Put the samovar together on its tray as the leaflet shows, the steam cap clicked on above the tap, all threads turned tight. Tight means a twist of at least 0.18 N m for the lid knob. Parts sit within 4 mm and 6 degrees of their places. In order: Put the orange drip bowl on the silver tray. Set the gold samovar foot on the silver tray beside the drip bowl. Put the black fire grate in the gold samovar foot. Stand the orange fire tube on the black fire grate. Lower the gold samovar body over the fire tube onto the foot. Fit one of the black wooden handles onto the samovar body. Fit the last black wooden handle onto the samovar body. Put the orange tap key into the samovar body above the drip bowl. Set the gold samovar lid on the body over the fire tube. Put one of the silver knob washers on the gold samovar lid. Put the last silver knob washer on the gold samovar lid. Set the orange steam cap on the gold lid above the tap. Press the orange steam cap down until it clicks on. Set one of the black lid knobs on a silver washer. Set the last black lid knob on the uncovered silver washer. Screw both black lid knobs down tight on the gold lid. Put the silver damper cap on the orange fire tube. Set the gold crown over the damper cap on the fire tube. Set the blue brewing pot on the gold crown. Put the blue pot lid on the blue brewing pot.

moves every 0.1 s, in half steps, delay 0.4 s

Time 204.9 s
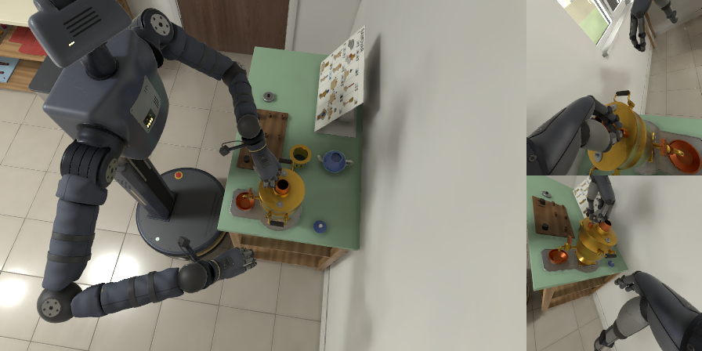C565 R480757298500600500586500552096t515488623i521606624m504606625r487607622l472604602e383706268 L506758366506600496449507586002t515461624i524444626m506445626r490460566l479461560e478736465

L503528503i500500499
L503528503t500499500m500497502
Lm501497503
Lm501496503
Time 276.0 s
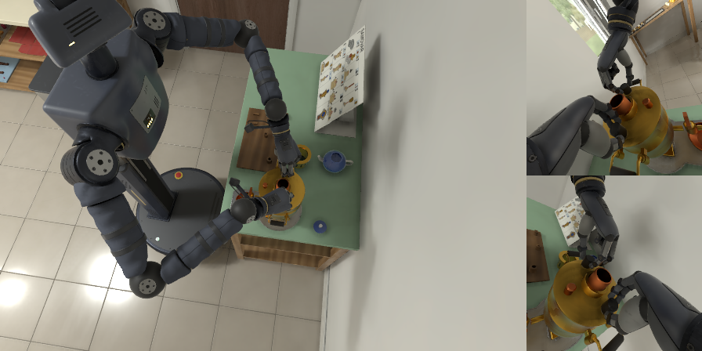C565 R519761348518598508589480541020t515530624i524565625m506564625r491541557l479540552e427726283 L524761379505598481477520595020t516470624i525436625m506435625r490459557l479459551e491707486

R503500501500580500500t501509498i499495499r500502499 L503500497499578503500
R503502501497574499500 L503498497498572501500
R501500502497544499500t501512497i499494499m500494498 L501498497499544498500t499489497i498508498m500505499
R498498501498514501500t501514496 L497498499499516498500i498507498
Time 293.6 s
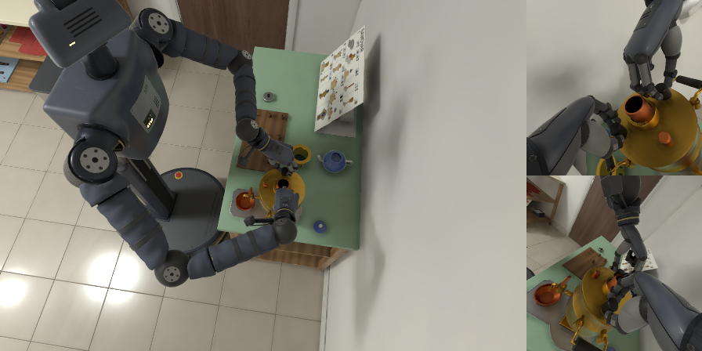C565 R519761348505598519526480594019t514530624i525565625m506565625r490540561l479539556e441717285 L524761379518598491414520546019t516470624i524435625m506436625r490460561l479460555e484726476

R499498503501560497500t502513496m500493497r500501498l500501498 L503498503498558501500t500487496i498509497l500499498e527430519
R499498503500556500500t502512497i498493498m500494498 L503498501498554501500i499509498
R499498503500554500500t502511497m500495498r500501499l500501499 L503498501500552500500t500488497r499499499l500499499
R501498502499552498500r499501499l500501499 L505498503500550500500m500506498
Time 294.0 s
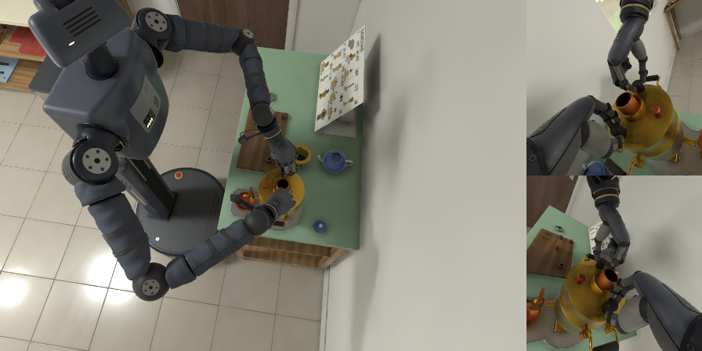C565 R519761348515598514571480567019t515530624i524565626m506564625r490540558l479540553e430719279 L524761379511598483448520583020t515470624i524435625m506436625r491460558l479460553e488714486

R501500502499552498500 L504498501500548500500r499498499l500499499e506506481
R500500500500558500500r499501499l500501499 L504500499500556500500t499488497i498508498e498542467
R501500502500568500500 L504502499500568500500t499489497i498507498
R503500501499576498500 L504500499498574501500t499490497m500505498
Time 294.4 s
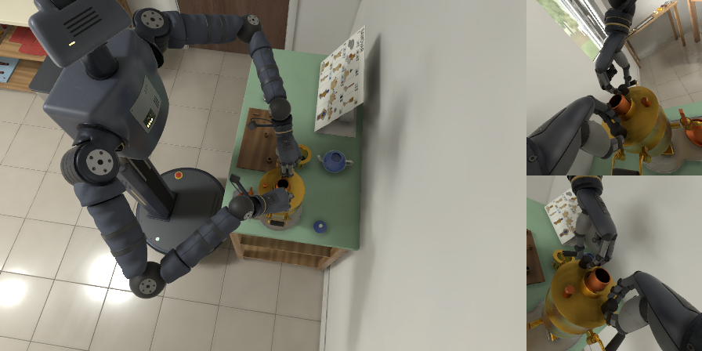C565 R518761349519598507592480534020t515530624i524565625m506564625r490541557l478541552e427726283 L524761379504598480483520597020t515470624i525435626m506436625r490459557l478459551e493702485

R504500501499580498500 L503500497498576501500
R504500501498562501500 L503500497498560501500t500491497i499506498
R501500502498530501500 L502500499500530500500m501505498
L498500501t500489497i499507498
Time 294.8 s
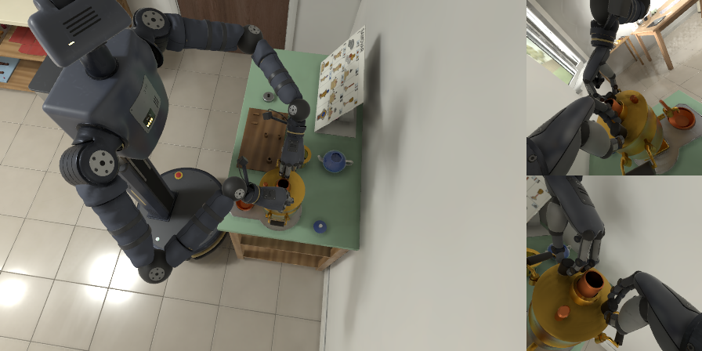C565 R519761349521598498597479487020t515529624i524565626m506564625r490542556l478542551e429738296 L525761379494598481529520594020t514470624i524435626m506435625r490457556l478458551e494709474

Lt500486497i499508498m500506498
Lt501484495i498509497m500507497
hold
Lt501485496
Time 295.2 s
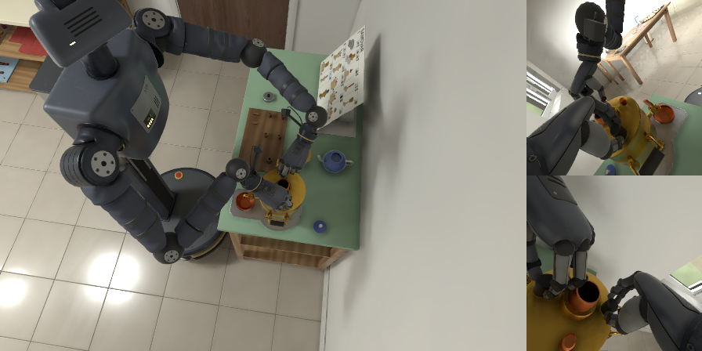C565 R519761349519598492589479460020t515529624i524565625m506564625r490542556l478542551e433743306 L525761379488598482553521582020t514471624i524436625m506436625r490457556l478458551e496709464

Lt501486497i499508498
Rt501513497r500501499
hold
Lt501487496m500507498
Lt501489497i498507498m500506498
Rt501509498i499495499m500496499 Lt501492498i499505499m500504499
Rt500503499i500498499m500499499 L501500502t500497499i500502499m500502499
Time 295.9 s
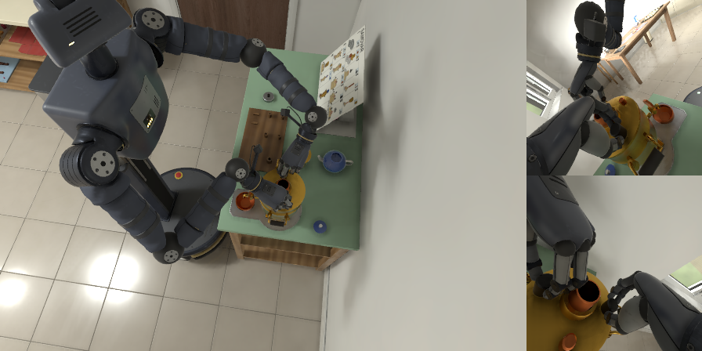C565 R519761349519598492590479461020t515530624i524565625m506564625r490543556l478542551e433743306 L525761379489598483553521582020t514470624i524436626m506435625r490457556l478458551e496709464

R501500502500498500500t500499500i500501500m500501500 Lt500501500i500499500m500499500
R501502502500494500500t500498500i500502500m500502500 L501502502500494500500t500502500i500498500m500498500
R498500501500484500500t500497500i500503500m500503500 L501500502500484500500t500503500i500497500m500497500
R497500499500454500500 L499500503500456500500t500503500i500497500m500497500e486500561
R499500496500428500500m500502500 L495500504500430500500
R496498495500424500500t500499500r500499502l500499501 L492500502499428498500m500498499
R497498497502430499500 L494498500499436498500
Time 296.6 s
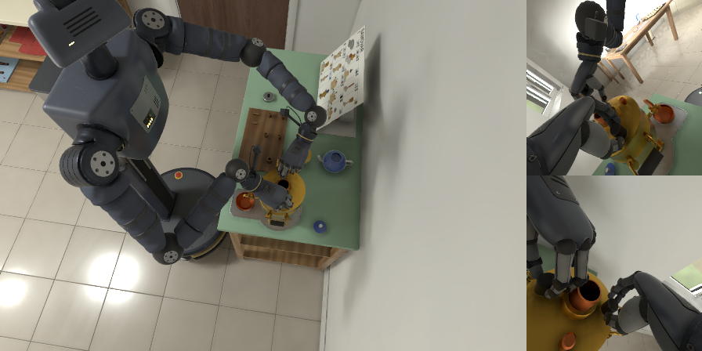C565 R519761349519598493592479466025t514527624i524567626m506567625r490543556l478542551e432742305 L525762379490598482548521585025t514473624i524433626m506432626r490457556l478458551e496709467

R501500497502436499500r500498506l501498505 L497498499498440501500
R503500497502440499500 L497500499498444501500e490494528
R501498497502442499500 L496500499498446501500m500501500
R501498496502442499500r500500502l501499502 L496498499500446500500t500501500
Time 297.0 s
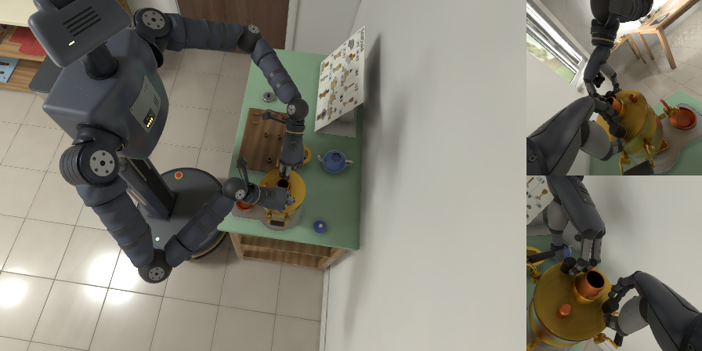C565 R518761349520598503597480516028t514526624i524569625m506569625r490542557l478541551e427732289 L524762379500598480502520598029t514475624i524431626m506430625r490457556l478458551e492707482

R501500496501438502500r500500502l500499502 L497500499500442500500
R503500495501436502500r500500502l500499502 L499500498500438500500m500501500
R505498496500432500500t501499500r500500502l500500502 L501500497500432500500m500502500
R506498498502424499500m501500500r500500502 L499500498500426500500
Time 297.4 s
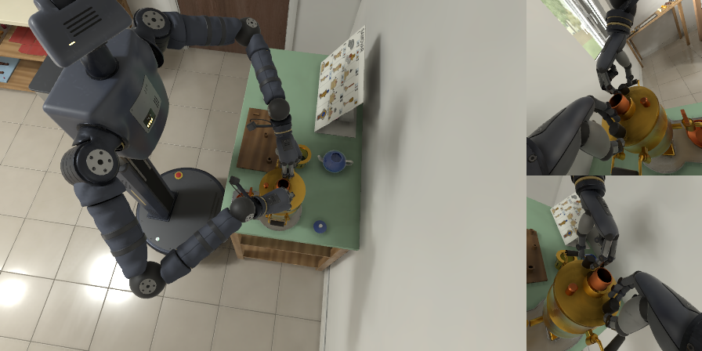C565 R519762348517598511580480556028t514525624i524569625m506569625r490540562l479540556e428721280 L524761379508598481463520591030t514475624i524431626m506429625r490457556l478458551e490709487

R504498501502416499500 L499500498499420498500m500501500
R505498503502410499500 L501500496501414497500
R507498502502416499500 L501500496502420499500e495540407
R504498501500450500500 L499500498502452499500t501500500r500502503l500501501
